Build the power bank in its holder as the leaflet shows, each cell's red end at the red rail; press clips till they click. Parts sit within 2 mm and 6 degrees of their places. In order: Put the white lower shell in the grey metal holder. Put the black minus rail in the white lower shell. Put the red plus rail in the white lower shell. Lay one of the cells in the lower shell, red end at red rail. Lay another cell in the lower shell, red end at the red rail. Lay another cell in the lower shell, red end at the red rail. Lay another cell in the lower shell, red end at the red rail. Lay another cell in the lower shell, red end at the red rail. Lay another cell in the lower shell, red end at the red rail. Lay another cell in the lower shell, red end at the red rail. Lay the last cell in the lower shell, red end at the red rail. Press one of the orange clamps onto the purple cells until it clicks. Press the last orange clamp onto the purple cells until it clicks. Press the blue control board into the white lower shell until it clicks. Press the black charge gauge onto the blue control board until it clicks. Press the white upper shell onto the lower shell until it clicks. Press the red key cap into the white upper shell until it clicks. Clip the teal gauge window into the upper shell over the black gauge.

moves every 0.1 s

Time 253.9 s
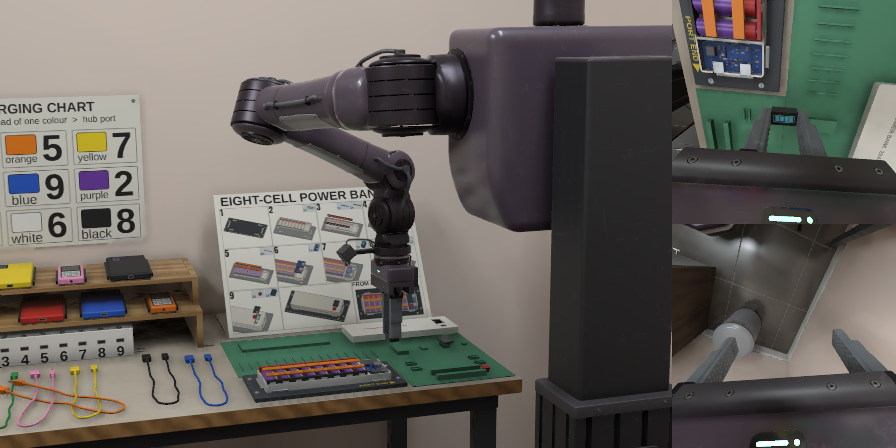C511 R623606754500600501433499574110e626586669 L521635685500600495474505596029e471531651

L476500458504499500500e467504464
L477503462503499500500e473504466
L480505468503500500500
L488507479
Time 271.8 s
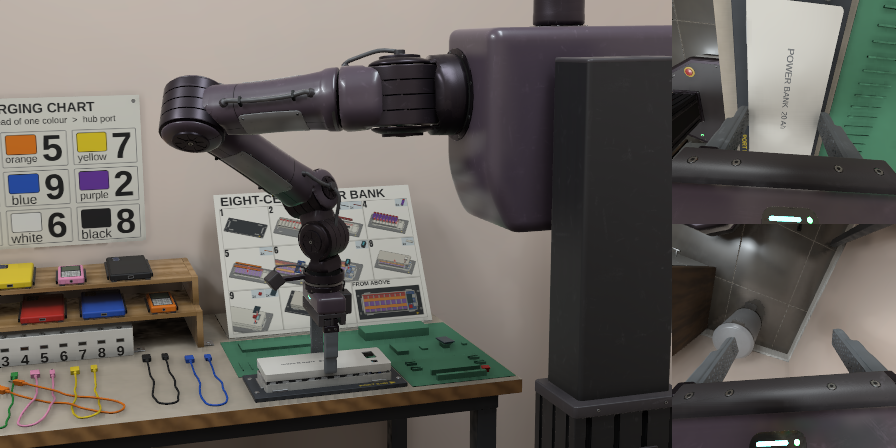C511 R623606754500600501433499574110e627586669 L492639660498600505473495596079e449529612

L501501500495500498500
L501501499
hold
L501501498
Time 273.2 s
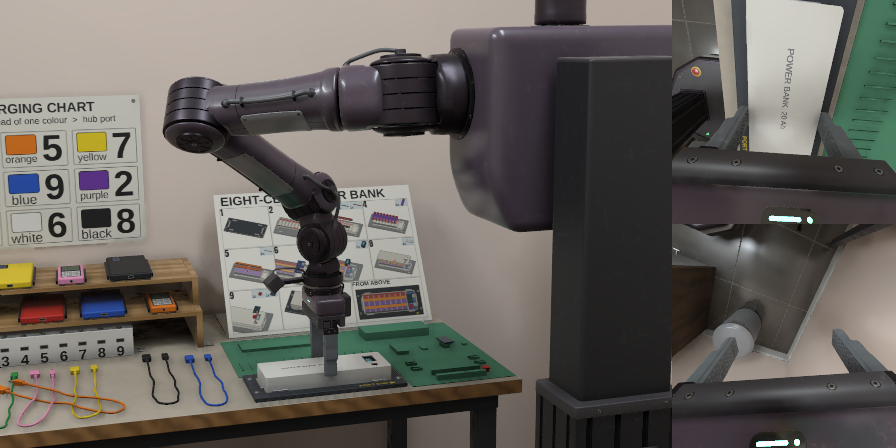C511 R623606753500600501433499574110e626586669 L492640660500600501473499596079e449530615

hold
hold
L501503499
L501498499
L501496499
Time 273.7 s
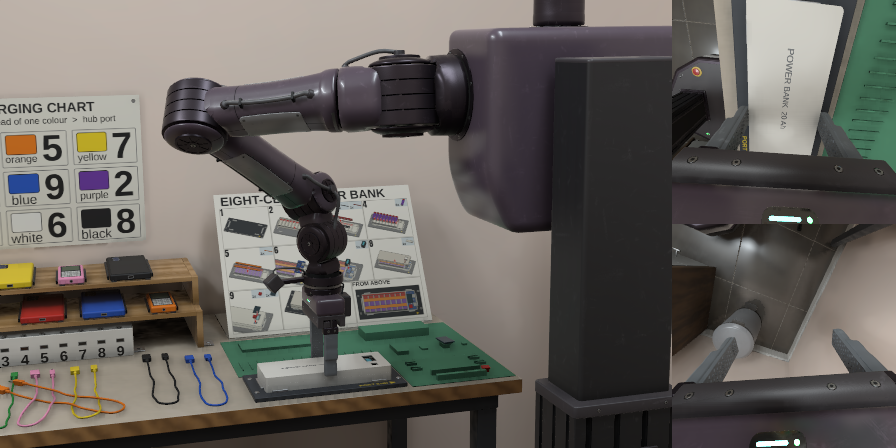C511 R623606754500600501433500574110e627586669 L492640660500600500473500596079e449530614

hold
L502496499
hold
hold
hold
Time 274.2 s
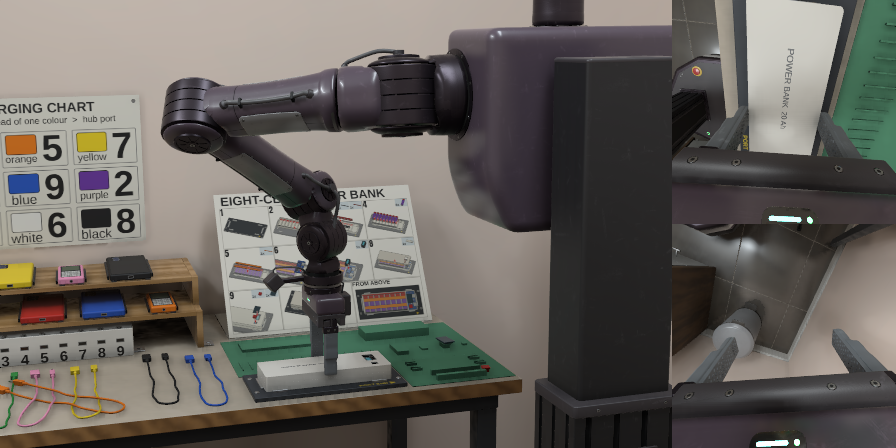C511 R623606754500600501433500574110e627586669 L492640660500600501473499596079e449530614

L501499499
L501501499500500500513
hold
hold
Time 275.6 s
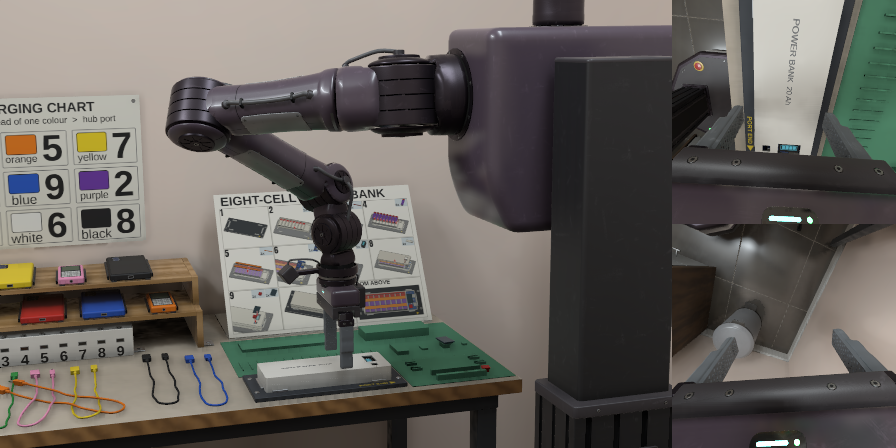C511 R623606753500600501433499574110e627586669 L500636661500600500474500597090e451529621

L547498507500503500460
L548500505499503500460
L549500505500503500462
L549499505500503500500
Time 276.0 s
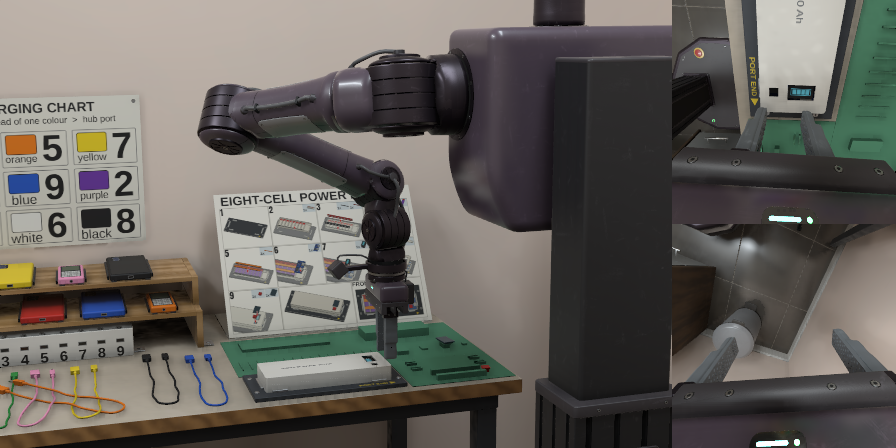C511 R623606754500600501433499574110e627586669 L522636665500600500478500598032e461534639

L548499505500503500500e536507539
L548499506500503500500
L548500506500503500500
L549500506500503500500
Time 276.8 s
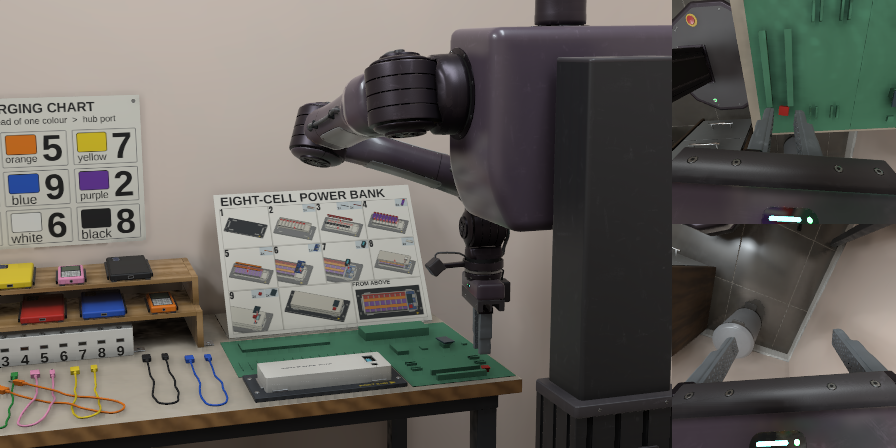C511 R623606754500600501433499574110e627586669 L562638672500600500487500599023e494542664

L508510500
L501506499
L499502499
hold
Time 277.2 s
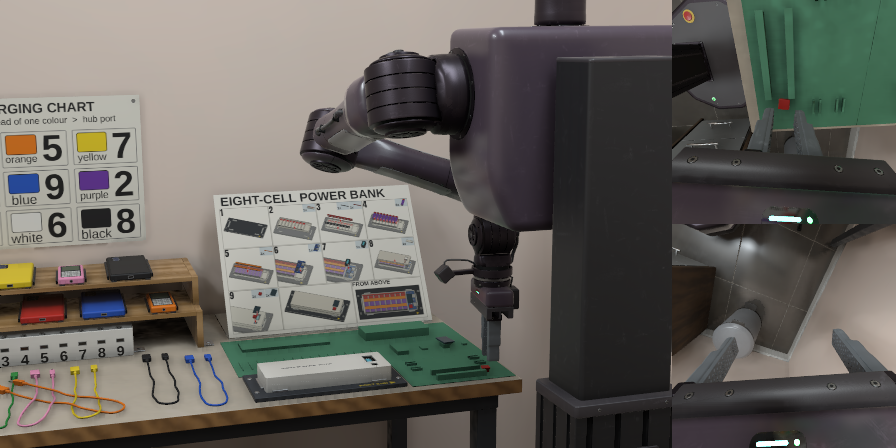C511 R623606754500600501433499574110e626586669 L564641673500600500487500599023e497544665

hold
L499503498
L499508498e501501500
L499508499
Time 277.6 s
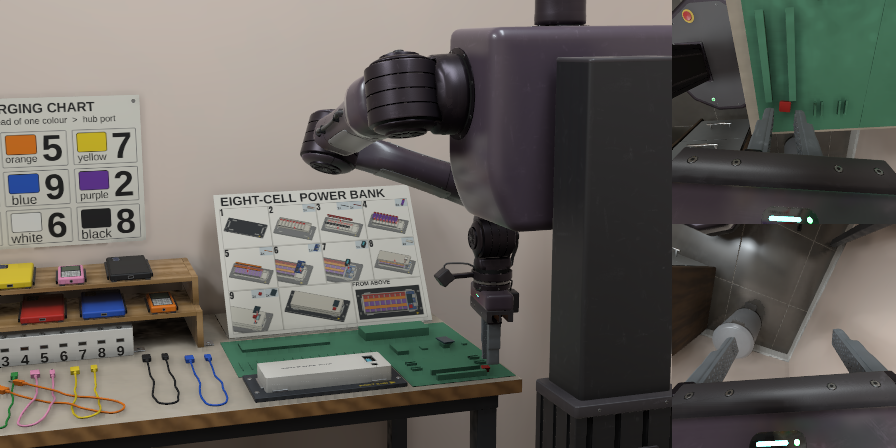C511 R623606754500600501433499574110e626586669 L564643672500600500487500599023e497545665

L499506499
L499504498
L499502499
hold
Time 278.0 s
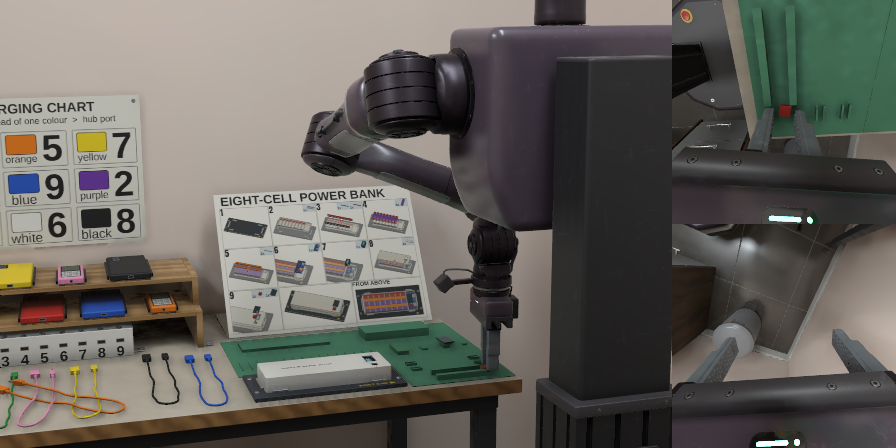C511 R623606754500600501433499574110e627586669 L564645672500600500487500599023e498546665

L500500499
L500500499500500500477
hold
hold
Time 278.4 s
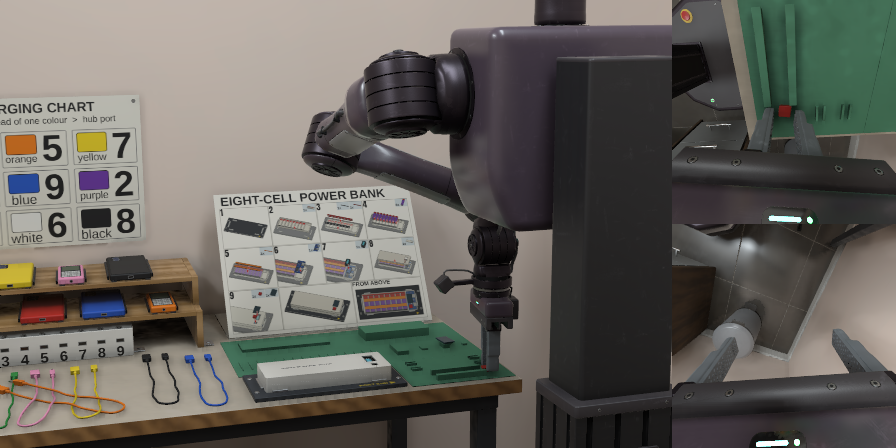C511 R623606754500600501433499574110e627586669 L564645672500600500487500599023e498546665

hold
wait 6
L499499499
hold
hold
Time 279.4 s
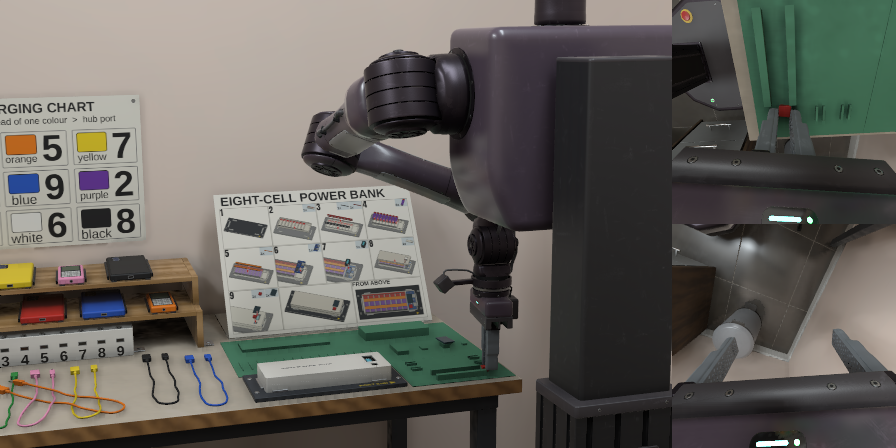C511 R623606754500600501433499574110e627586669 L564645672500600500487500599013e498546665

L499493499
L497485498
L489477496
L478474494500498500500e478477498
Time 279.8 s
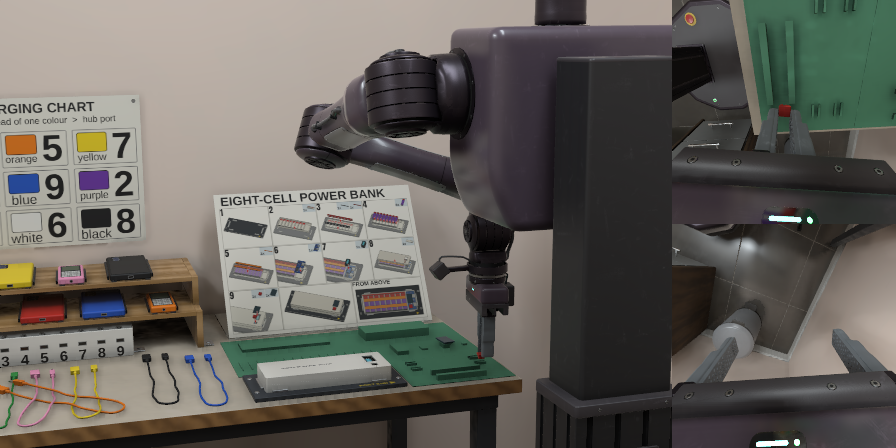C511 R623606754500600501433499574110e626586669 L561637671500600500487500599013e495543664

L464481492500497500500e469473493
L455492489500496500500e460481484
L451498489500495500500e458488477
L450499489500495500500e456493470
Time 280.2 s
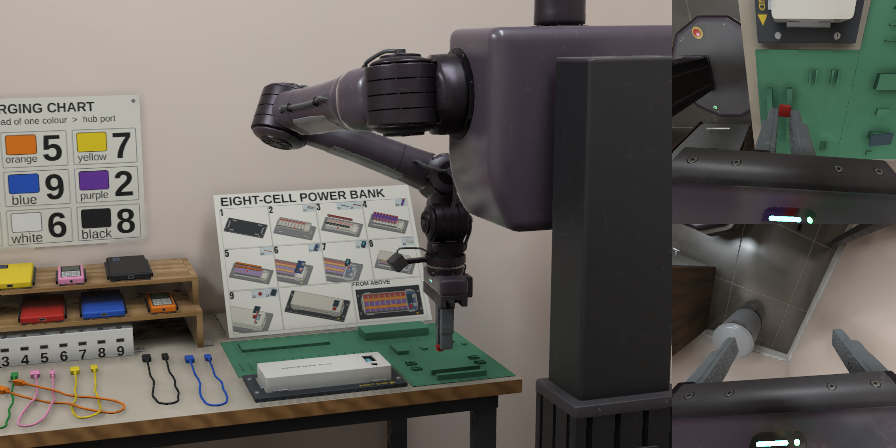C511 R623606754500600501433499574110e626586669 L541634667500600500480500598013e478533657

L451499489500496500500e456497464
L452500488500496500500e460496461
L456501489500496500500e468493463
L463502491500497501500
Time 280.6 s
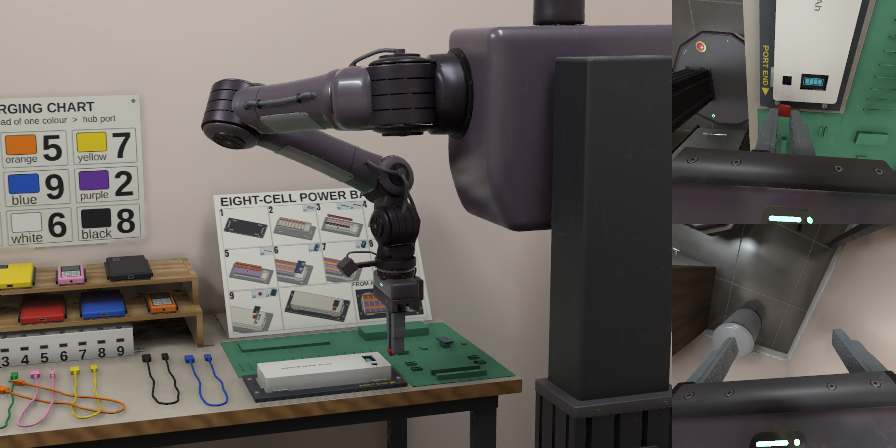C511 R623606754500600501433499574110e626586669 L520634662500600500474500597013e461531640

L475504494500498501500
L487505497
L495503498
L499501499500499500500
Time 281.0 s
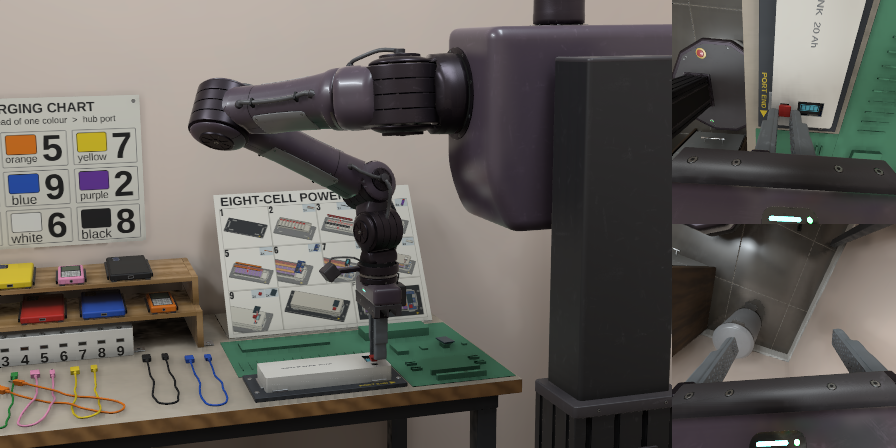C511 R623606754500600501433500574110e627585669 L515636660499600500473500596013e457531633

hold
hold
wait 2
L501499500
L502499500
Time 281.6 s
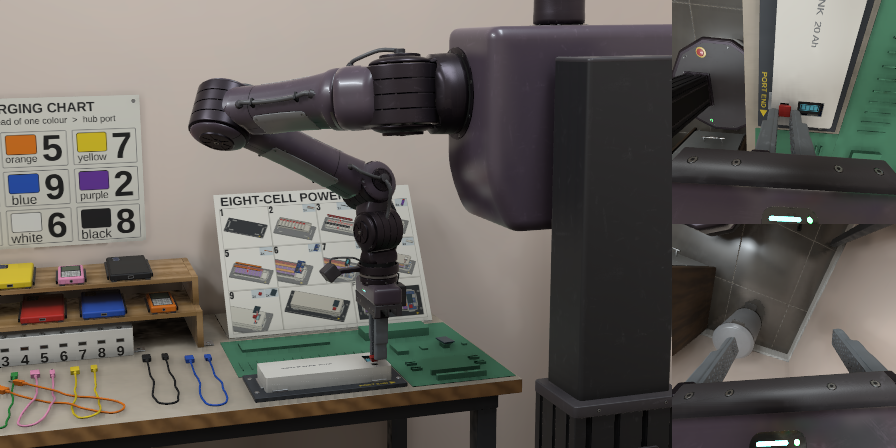C511 R623606754500600501433499574110e627585669 L515636660500600500472500596013e457531633

hold
hold
hold
L500501499
L500502499
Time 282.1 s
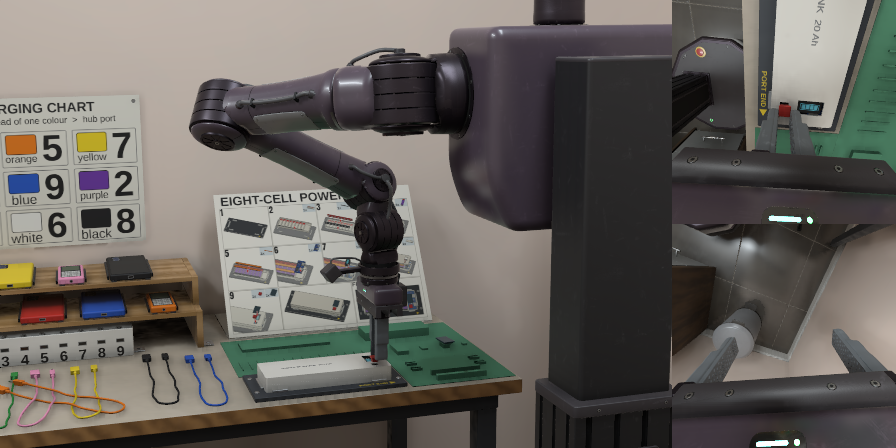C511 R623606754500600501433499574110e627585669 L515636661500600500472500596013e457531633

L501504499
L501506499
L500507499
L500506499
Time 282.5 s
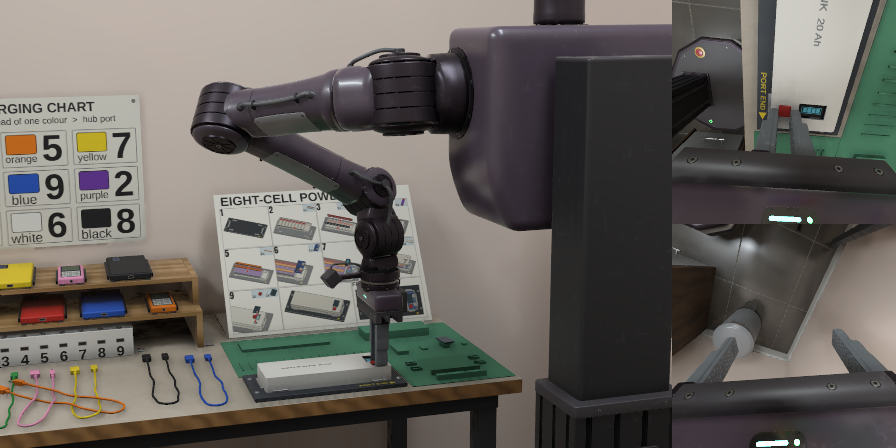C511 R623606754500600501433499574110e626585669 L515639660499600500472500596013e457532634

L501505499
hold
hold
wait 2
L501501499
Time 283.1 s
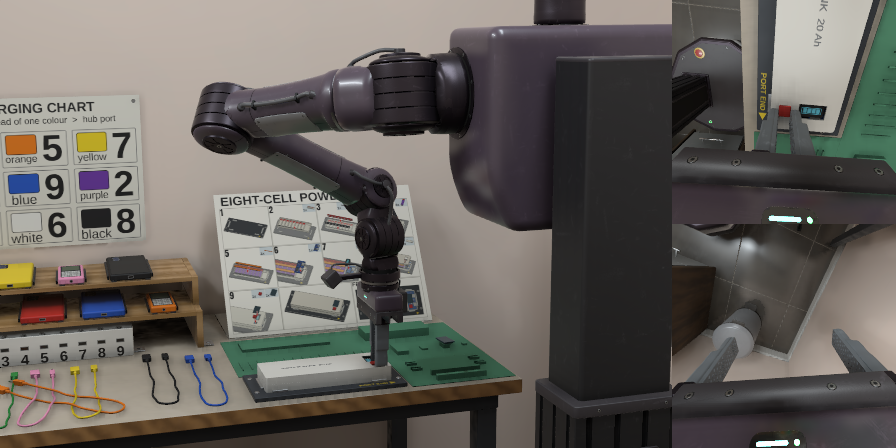C511 R623606754500600501433499574110e626585669 L515639660499600500472500596013e457532634

L501498499
L501497499
hold
L501497499
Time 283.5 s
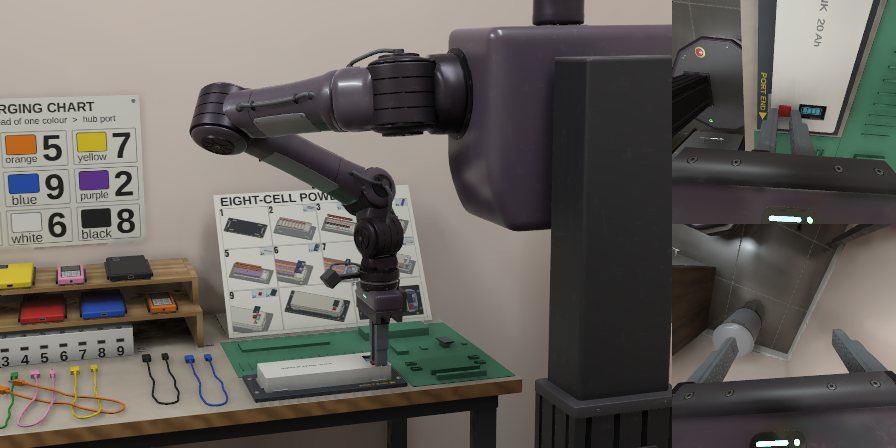C511 R623606754500600501433500574110e627586669 L515639660500600500472500596013e457532634

hold
hold
L501498500
hold
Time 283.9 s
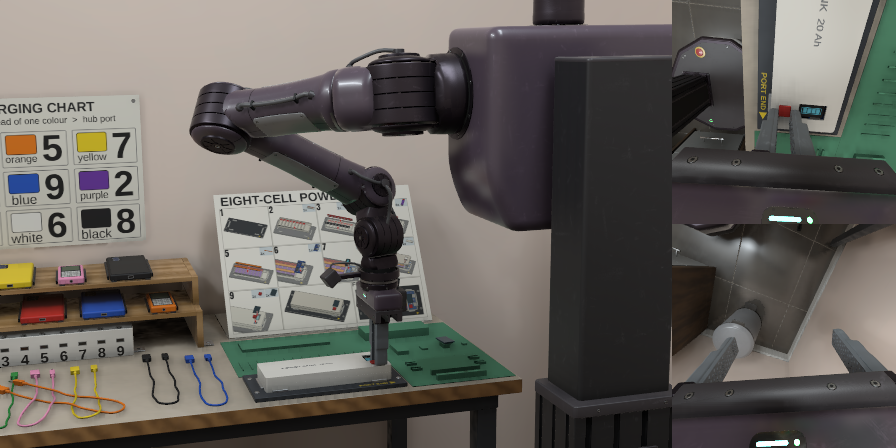C511 R623606754500600501433499574110e627585669 L515638660500600500472500596013e457532633

L501499500
L501501499500500500510
L501501499500500500507
hold
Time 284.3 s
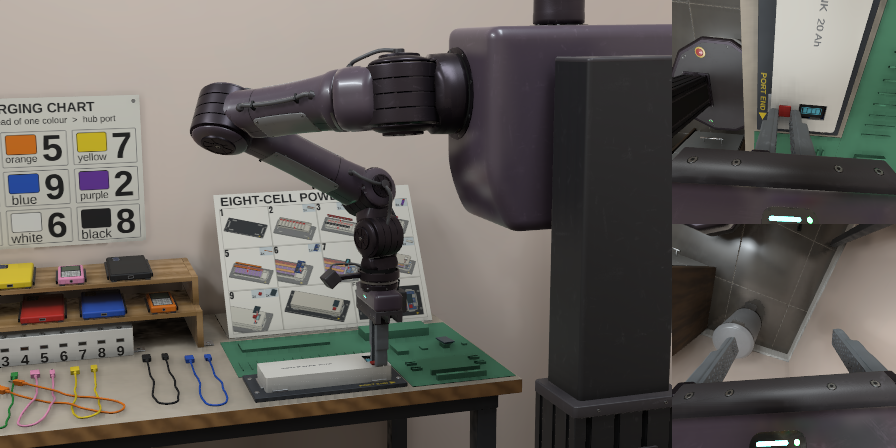C511 R623606754500600501433499574110e626585669 L516639660500600500472500596020e457532634

hold
hold
L500500499
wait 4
L502494502500503500500
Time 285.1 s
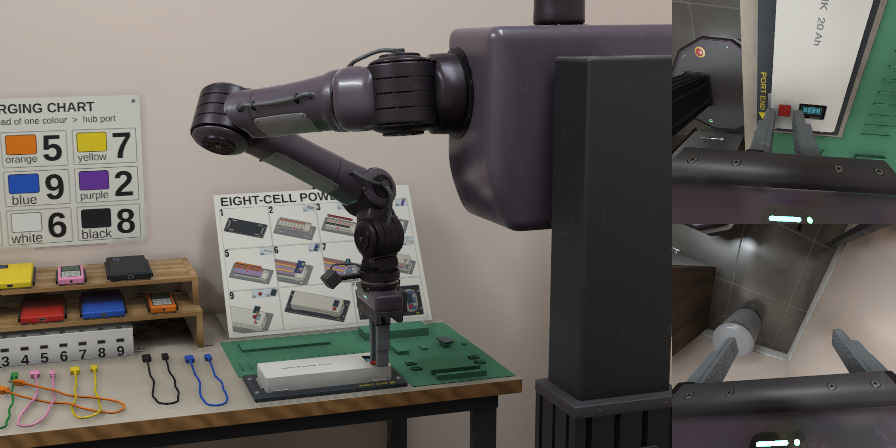C511 R623606754500600501433499574110e627585669 L516639661500600500472500596020e457532634

L506489507500507500512
L515490520500517500500
L524494532500528500500e524493535
R501500500 L529497539500535500500
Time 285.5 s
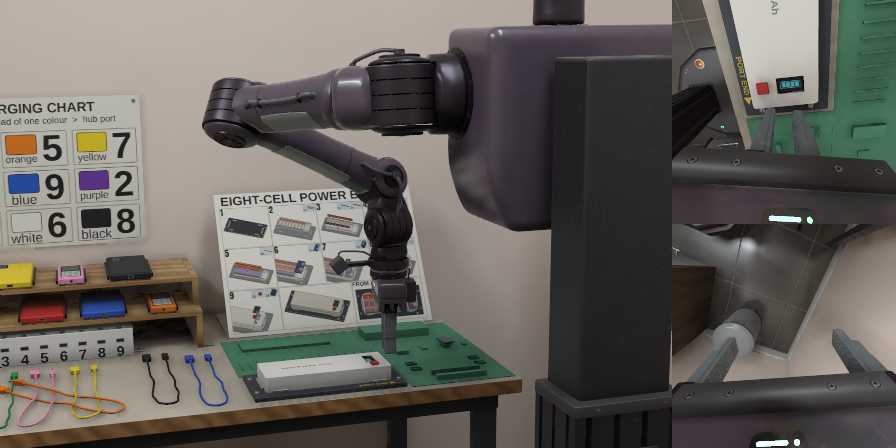C511 R623606753500600501433499574110e627586669 L521635669500600500498500600020e463530643

L531499542500537500500
L532499543500538500500
L531499542501538500500
L531499542501538500500e543494528
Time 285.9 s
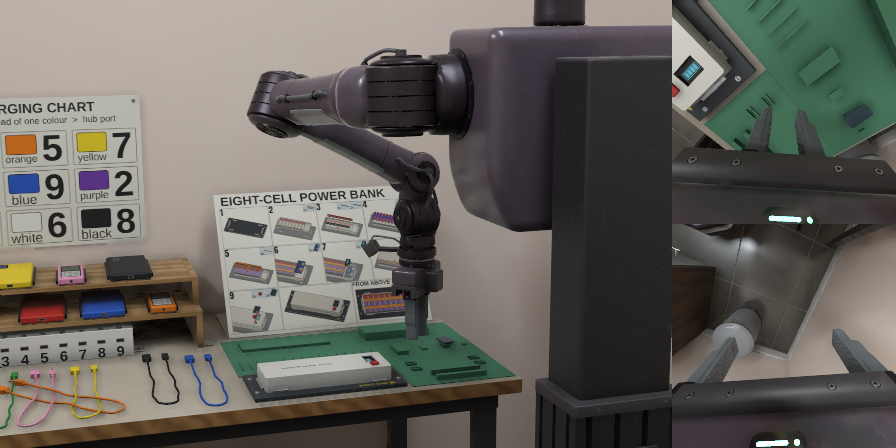C511 R623606754500600501433499574110e627586669 L535635689500600500554500584032e479528659

L531499542500538500500e546493525
L528503539500535500500e545497520
L524508533501529499500e540502515
L514511520501518499500
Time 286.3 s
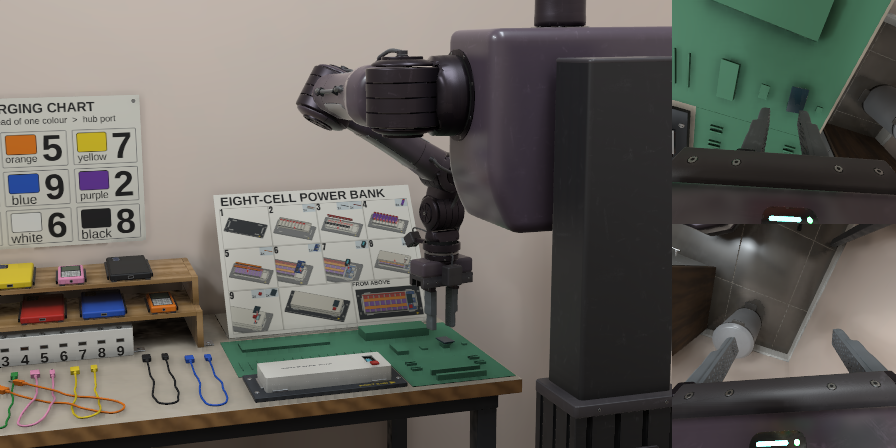C511 R623606754500600501433499574110e627586669 L547637707500600499589500545032e498527669

L505511508501508500500
L500507501
L499502499
hold
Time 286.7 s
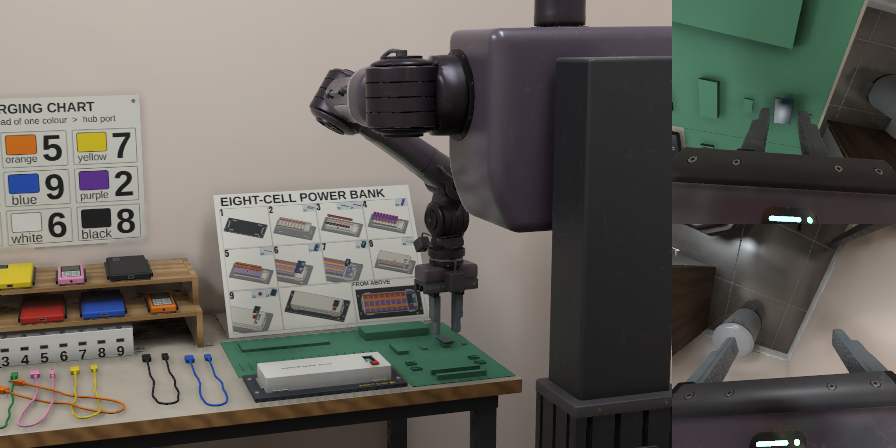C511 R623606754500600501433499574110e626586669 L548641710500600500592500539032e502529670

hold
hold
hold
L498499498
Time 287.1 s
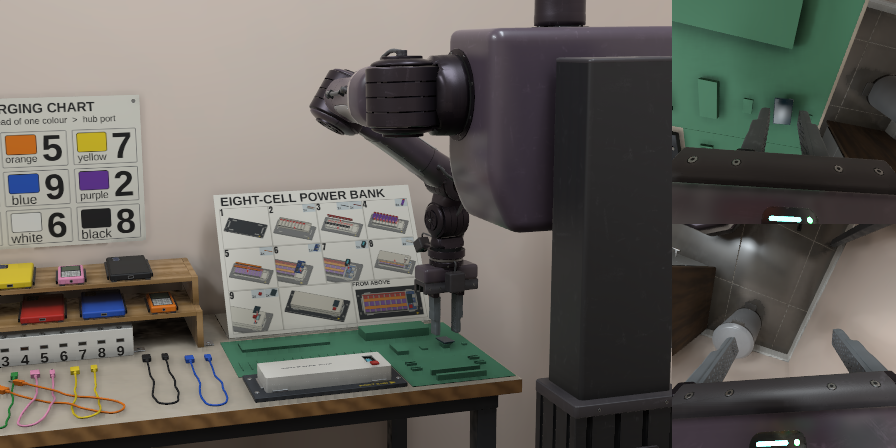C511 R623606754500600501433499574110e626586669 L548641710500600500592500539032e502529670

hold
hold
L499499498
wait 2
L500503499
